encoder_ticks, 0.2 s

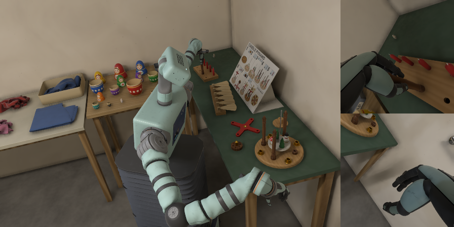R joints 56 65 -23 95 110 -88 15, 574 -272 943, -1 0 -100, 72 70 0, 35, tips 12 15 104, 18 63 106, 4 63 105. L joints -27 58 88 60 62 -96 46, -7 866 918, 0 -2 -100, 10 -99 2, 12, tips 13 -27 104, 18 -50 105, 3 -52 105. Torso joints 180. Base. Camera 590 -1037 1897, -36 74 -57, 93 33 -16
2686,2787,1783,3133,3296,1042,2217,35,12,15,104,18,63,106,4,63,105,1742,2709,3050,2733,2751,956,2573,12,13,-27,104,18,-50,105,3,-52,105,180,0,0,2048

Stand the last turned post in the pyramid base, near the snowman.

2686,2787,1784,3133,3296,1042,2217,35,13,15,104,18,63,106,4,63,105,1742,2709,3050,2733,2751,955,2574,0,14,-39,100,17,-43,103,3,-47,104,180,0,0,2048
